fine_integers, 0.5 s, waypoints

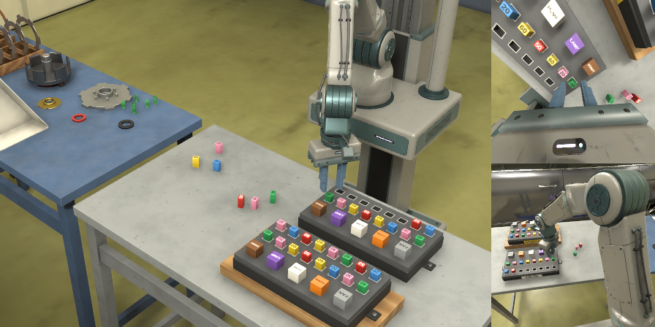R 528 184 97, 0 0 -100, 82 -57 0, 29. Camera 1736 888 1107, -64 -51 -57, -62 78 0
52758,18406,9734,-27840,-14511,-68,2925

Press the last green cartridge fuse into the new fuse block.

56033,4977,7654,-29991,-9043,-57,2925
